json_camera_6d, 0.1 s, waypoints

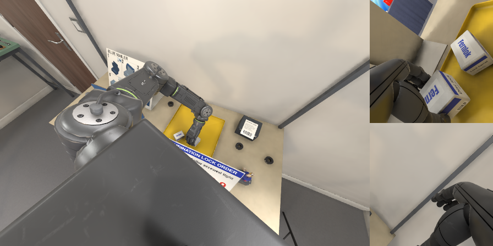R 521 64 303, 6 18 98, 19 -97 16, 81, tips 13 -10 103, 18 89 104, 3 90 105, -11 90 102, -24 88 86. L 47 93 736, 15 61 78, 71 -62 35, 45, tips 14 -11 105, 18 -68 106, 3 -68 106, -11 -68 102, -23 -73 92. Base. Head 42 60. Camera 1601, 0 -50 -87
{"right": {"position": [0.521, 0.064, 0.303], "rotation": [-0.980, -0.174, 0.096, 0.188, -0.969, 0.163], "gripper": 0.081, "thumb": [0.013, -0.010, 0.103], "index": [0.018, 0.089, 0.104], "middle": [0.003, 0.090, 0.105], "ring": [-0.011, 0.090, 0.102], "little": [-0.024, 0.088, 0.086]}, "left": {"position": [0.047, 0.093, 0.736], "rotation": [-0.690, -0.496, 0.527, 0.707, -0.617, 0.346], "gripper": 0.045, "thumb": [0.014, -0.011, 0.105], "index": [0.018, -0.068, 0.106], "middle": [0.003, -0.068, 0.106], "ring": [-0.011, -0.068, 0.102], "little": [-0.023, -0.073, 0.092]}, "base": [0.000, 0.000, 0.000], "head": [0.730, 1.047]}

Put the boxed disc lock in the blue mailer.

{"right": {"position": [0.520, 0.064, 0.302], "rotation": [-0.980, -0.174, 0.096, 0.188, -0.969, 0.163], "gripper": 0.081, "thumb": [0.013, -0.010, 0.103], "index": [0.018, 0.089, 0.104], "middle": [0.003, 0.089, 0.105], "ring": [-0.011, 0.090, 0.102], "little": [-0.024, 0.088, 0.086]}, "left": {"position": [0.061, 0.045, 0.641], "rotation": [-0.796, -0.378, 0.473, 0.573, -0.721, 0.389], "gripper": 0.030, "thumb": [0.013, -0.035, 0.099], "index": [0.018, -0.053, 0.103], "middle": [0.003, -0.061, 0.104], "ring": [-0.010, -0.064, 0.102], "little": [-0.023, -0.072, 0.092]}, "base": [0.000, 0.000, 0.000], "head": [0.728, 1.047]}
